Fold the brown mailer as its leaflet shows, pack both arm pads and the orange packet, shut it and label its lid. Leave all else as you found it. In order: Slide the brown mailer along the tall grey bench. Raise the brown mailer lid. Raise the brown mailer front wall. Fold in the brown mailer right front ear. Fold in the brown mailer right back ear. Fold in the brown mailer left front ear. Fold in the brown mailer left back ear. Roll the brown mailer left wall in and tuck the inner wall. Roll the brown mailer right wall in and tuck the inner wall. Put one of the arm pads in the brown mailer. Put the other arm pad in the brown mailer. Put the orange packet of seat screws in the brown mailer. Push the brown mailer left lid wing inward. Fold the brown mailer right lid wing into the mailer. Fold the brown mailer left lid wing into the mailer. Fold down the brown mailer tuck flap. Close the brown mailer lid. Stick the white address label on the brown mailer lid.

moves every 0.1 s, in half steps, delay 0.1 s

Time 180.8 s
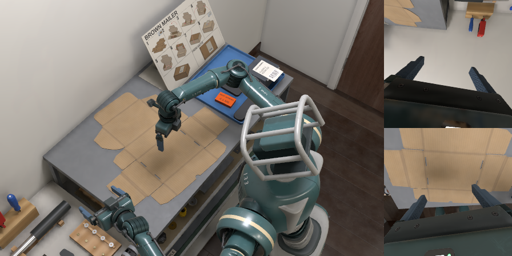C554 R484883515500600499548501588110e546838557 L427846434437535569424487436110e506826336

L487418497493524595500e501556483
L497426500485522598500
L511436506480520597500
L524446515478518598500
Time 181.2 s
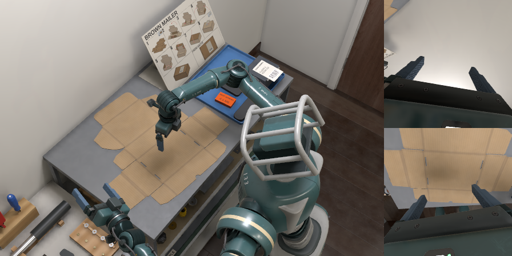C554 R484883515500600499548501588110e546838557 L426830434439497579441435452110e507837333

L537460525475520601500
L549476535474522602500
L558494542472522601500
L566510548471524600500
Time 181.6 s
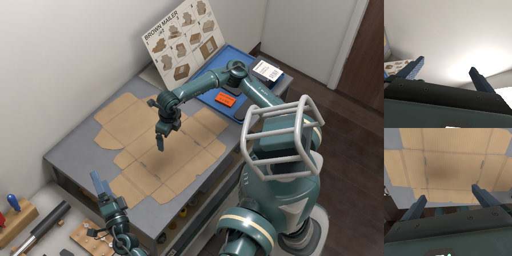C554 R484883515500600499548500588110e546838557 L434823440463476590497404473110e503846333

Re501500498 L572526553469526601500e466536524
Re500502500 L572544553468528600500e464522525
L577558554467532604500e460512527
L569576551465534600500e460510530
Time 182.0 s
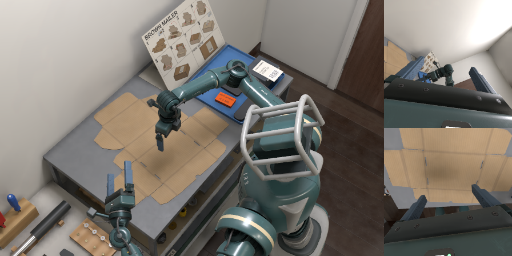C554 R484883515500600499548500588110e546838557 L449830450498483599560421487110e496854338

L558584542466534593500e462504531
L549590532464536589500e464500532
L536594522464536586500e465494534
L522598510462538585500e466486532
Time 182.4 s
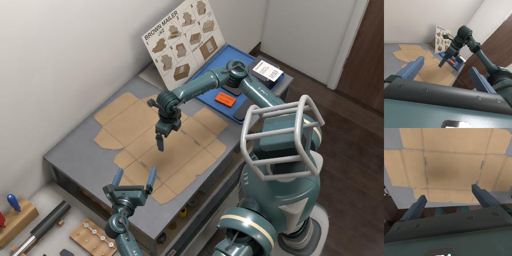C554 R484883515500600499548500588110e546838557 L461847458525516596594471481110e488855344

L507596501460538581500e468482533
Re500502500 L493588489460538575500e472478531
L481580479459536570500e476472532
L469570472458536564500e478470531
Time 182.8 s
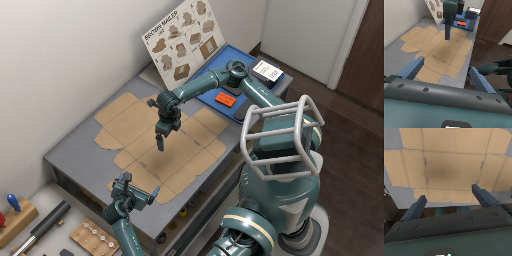C554 R484883515500600499548500588110e546838557 L462867457529557577588516456110e482852351

L460556467458532558500e481474526
L455544464459530554500e483470527
L453534459458526548500e488470521
L452522458460524543500e491474518
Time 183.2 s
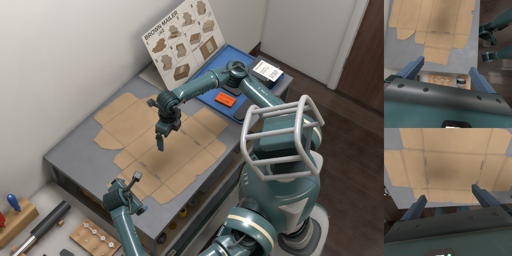C554 R484883515500600499548500588110e546838557 L453878450514585550564531430110e478846357

L452512458463520539500e491474521
L453504459467518535500e495472516
L458498463469514529500
L464494468473510524500
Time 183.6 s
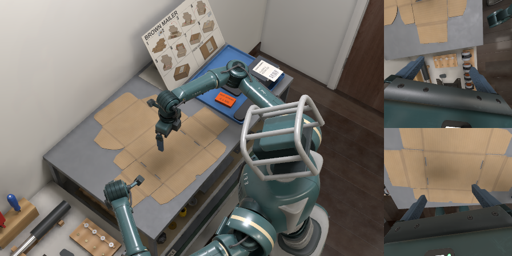C554 R484883515501600499548500588110e546838557 L443880442495597526545525414110e477840360

L470494473476508520500
L476492478482506516500
L483492483486506511500e501484506
L489494488491504508500
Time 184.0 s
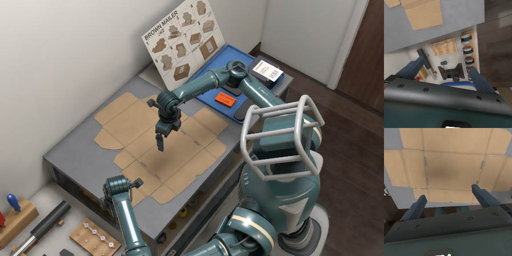C554 R484883515500600499548500588110e546838557 L437879436483598511537517409110e476837363

L494498495
hold
hold
L500500500
hold
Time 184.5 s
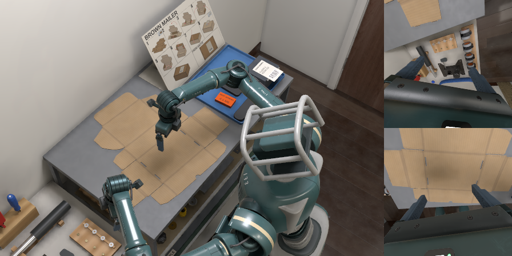C554 R484883515500600499548500588110e546838557 L436878435481598508536515408110e476836363

R502504501502500501500 L502504523503492497460
R504514501503500505500 L510514564508478493460
R506520502504500508500 L514524597512466489460
R507522503504500508500 L517528606513464487460
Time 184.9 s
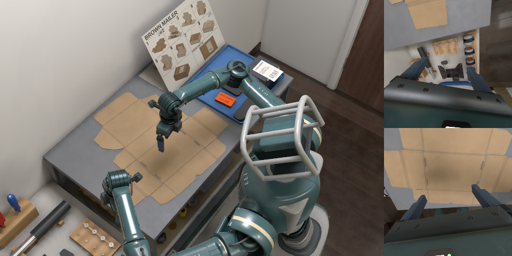C554 R485885515498600501548500588110e546838558 L438880444483598510545517412093e474835367

R506520502504500508500 L515526605513462487460
R506522502505500509500 L515524605514462489460e479496580
R506522502505502509500 L517524606513464490460
R507522503505502509500 L516524608513464490460
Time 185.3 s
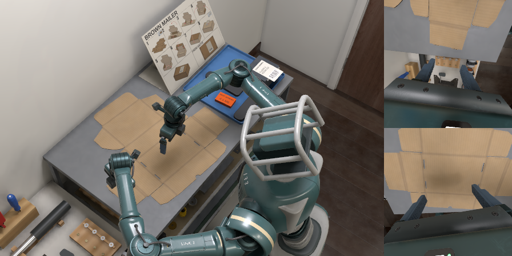C554 R486889516492600504548500588110e549840560 L440886466488598515569519430057e468835384

R506522505504500508500 L516526608514464489460
R505520504505500507500 L514526604514464489460
R506520502505500507500 L514524604514464489465
R506520502505500509500 L515524605514462489500
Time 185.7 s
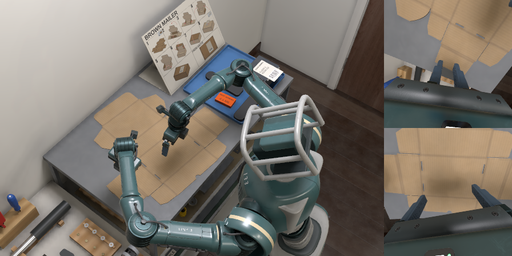C554 R487893516486599508549500587110e551842562 L444891488492598521586517452021e466837402

R507522503505502509500 L516524608513462490500
R506522502505502509500 L514524607513464490500
R506522502504500508500 L513524605513464490500
R507520503504500508500 L513524605514464489500
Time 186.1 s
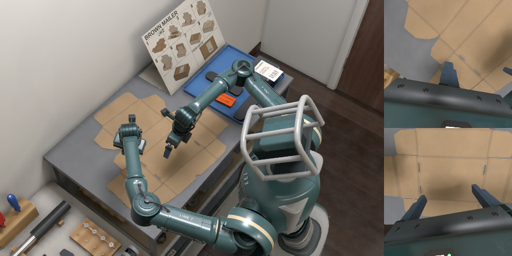C554 R489898517479597512549500587110e553844564 L447896510493596527597513479000e468841420

R506520505507500508500 L513524605514464489500
R506520502507500508500e508500506 L513522605513462490500
R504520501504500508500 L509520597512466492500
R506516502502502507500 L507516583511472493500
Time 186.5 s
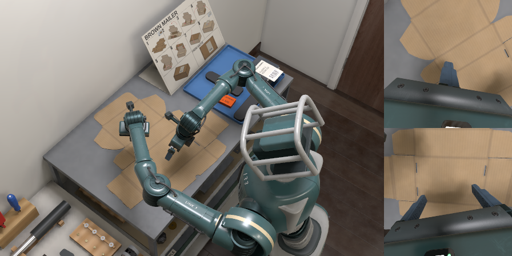C554 R490902518474595515549500587110e554845565 L449901532493594534600505506000e476847440

R506514502503500505500 L505514571511476493500
R504510501 L504512555509480495500
R502506501502500501500 L503506531504488498500
hold
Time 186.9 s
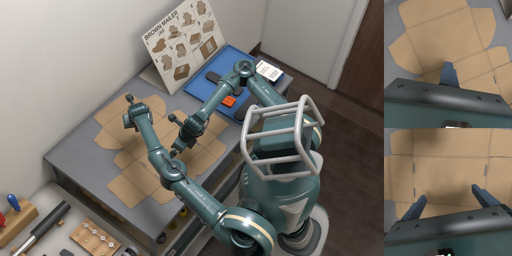C554 R491905518471594517549500587110e555846566 L451905545492592538597499522000e489851457

hold
hold
hold
R503526500 L501528498
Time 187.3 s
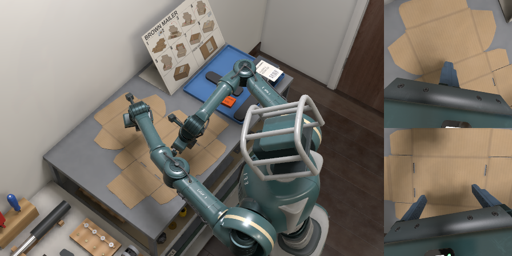C554 R491905518471594517550500587110e555846566 L451905546491592538597500523000e491852459

R504552501 L504554498
R503560503500498500500 L504562498
R503548503 L503550500
R504534501 L503538500500498500500
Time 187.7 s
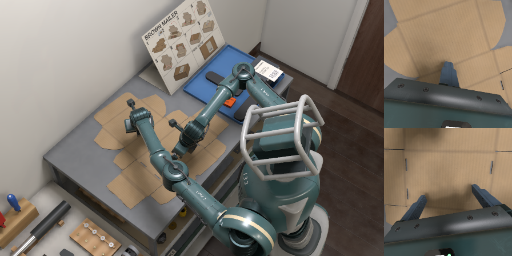C554 R491914518471594517549500587110e555850566 L451914545491592538597500523000e491856458

R500524500 L503528500
R500520500 L500520500
R500518500 L500518500
R500518500 L500518500
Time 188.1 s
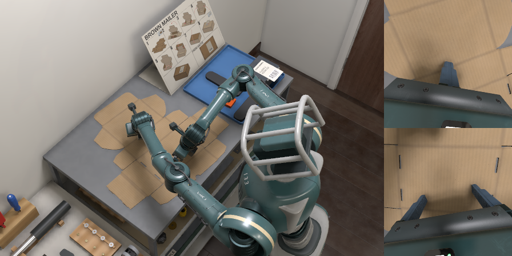C554 R492918518470594517549500587109e555853566 L452919545491592538597500524000e492859459

hold
hold
R498516490500496497500 L494518485498498499500
R495514481500494497500 L490516468498496499500
R493514471500492497500 L484516453498494499500
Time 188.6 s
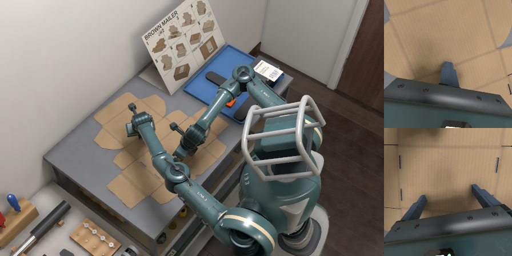C554 R492919518469594517549500587109e555853566 L452919545490592539597500524000e490859458

R491512470500492497500 L480516448497492497500
R490512468500492497500 L480516442497492497500
R489512466500490497500 L478516438496492499500e458484443
R489512463501490498500 L474516433496490499500
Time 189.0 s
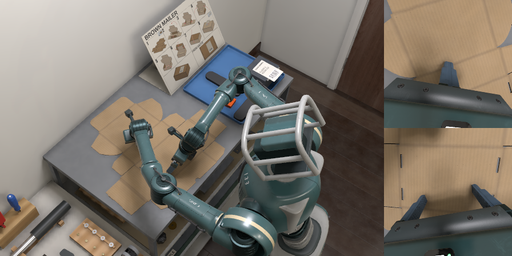C554 R490918512469594515545500590110e552854563 L449919537489591539596500529000e479857445

R489512463501490498500 L476518431494490498500
R489512463500490497500 L477518433496490499500
R488512464500490497500 L476518434496490499500
R489512463501490498500 L476518431494490498500
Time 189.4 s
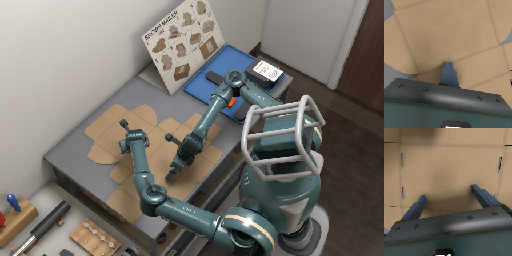C554 R488918505468594513538500592110e547854559 L445919525486591539594500535000e472853433

R487512462501490498500 L474518430494490498500
R489512463501490498500 L476518431496490499500
R489512463500490497500 L474518433496490499500
R489512463500490497500 L474518433496490499500
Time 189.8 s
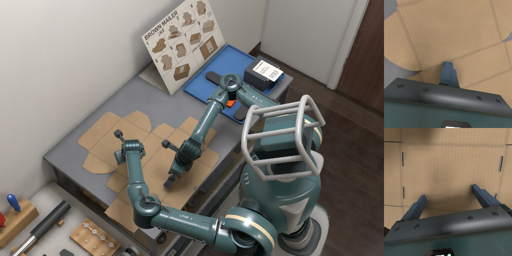C554 R486918498467594511532500595109e542854555 L441918513484591538591499541000e468851422

R489512460501490498500 L476518431496488499500
R490512461501490498500 L476518431494490498500
R490512461500490497500 L476518431494490498500
R489512463500490497500 L476518431496490499500
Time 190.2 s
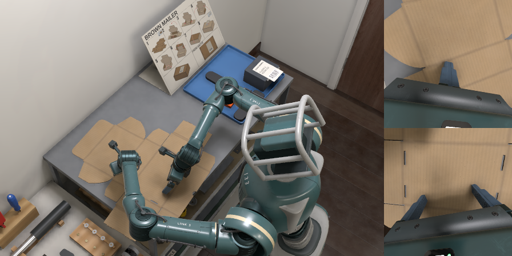C554 R483918490466594509526500597110e538855550 L437918501481591537588499547000e465850411

R489512463501490498500 L476518431496490499500
R490512461501490498500 L476518431496490499500
R490512461501490498500 L476518431496488499500
R490512461501490498500 L476518431496488499500
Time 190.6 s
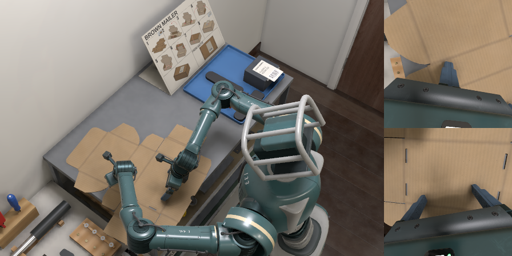C554 R481918483466594506519501598110e534855546 L433918490479591535585499553000e464849401

R489512463501490498500 L476518431496490499500e502496456
R489512463501490498500 L474518433494490498500e504494460
R490512461501490498500 L474518433494490498500
R490512461501490496500 L476518431496490499500
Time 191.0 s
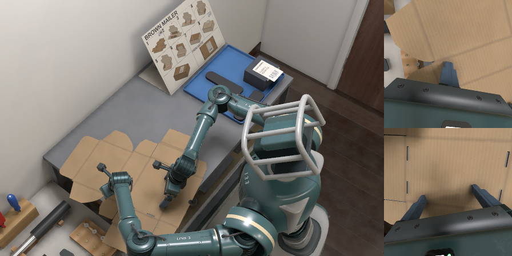C554 R479918476465594504513501599109e531855540 L429918478477591534581499558000e465848391

R491512464501490496500 L476518434496490499500
R493512477501492498500 L484518453496492499500
R498512490
hold
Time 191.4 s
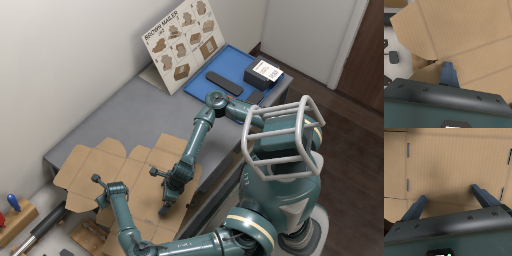C554 R477918469465594502507500600110e528856536 L426918468475591532578499563000e466848383

L496518489
R503512497501500498500 L498518490
R513512497501504498500 L509518495496502499500
R526512500500508497500 L523518500496506499500
R537512502500510497500 L538518507497510497500
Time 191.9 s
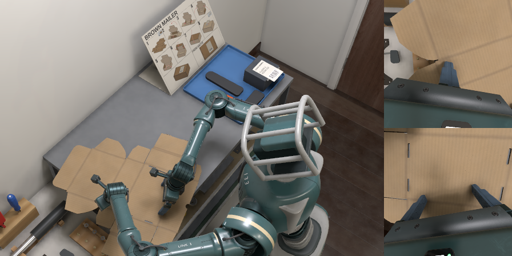C554 R478918469465593502507500600109e528856535 L426918467474591532578500563000e466848383

R539512503501510496500 L541518513495510496500
R526514503 L531518510495508496500
L517518504498504496500
hold
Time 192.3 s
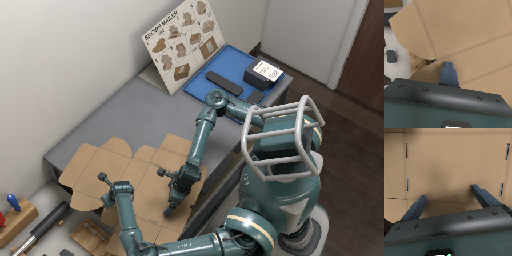C554 R483918469465593504513501599110e529856537 L431918469476592532581501558000e466847383

hold
R504516501 L508494499499500494540
R504518501 L506474499502498491540
L487464494518490484540
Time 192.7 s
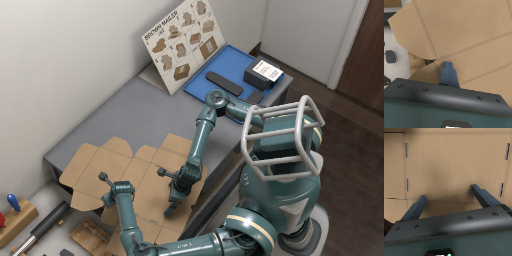C554 R484918469465594504513500599110e529856537 L432918469477592532582500558000e467847383

L472470487531482474537
L462480480540476466500
L460482483542474464500
L457484480545474464500
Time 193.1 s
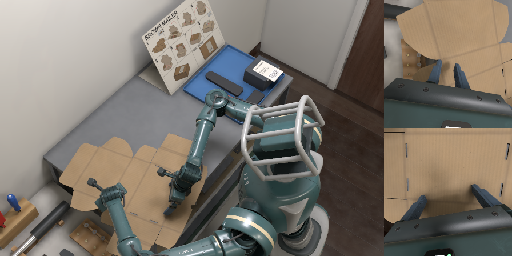C554 R484918469465594504513500599110e529856537 L428912467488587548573475564034e469850376

L457484480545474464500
L452490474545474464500
L446496472543474463500
L436508464543474463500
